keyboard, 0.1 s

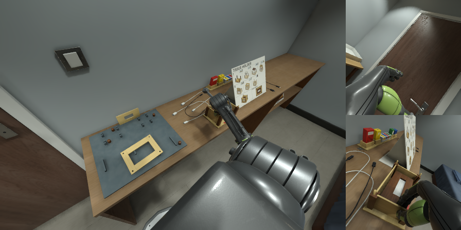R 276 541 545, -6 98 19, 85 -5 53, 5, tips 16 36 125, 25 56 126, 7 57 126, -10 43 56, -22 41 51. L -486 244 -182, -24 0 97, 92 33 23, 96, tips 15 12 123, 21 -106 124, 4 -106 125, -13 -107 122, -28 -104 102. Base. Head -40 45. Camera 632, 0 71 70, 100 0 0

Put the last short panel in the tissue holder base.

R> z14 index -1 0 0 ring 0 -1 2 little 0 -1 2
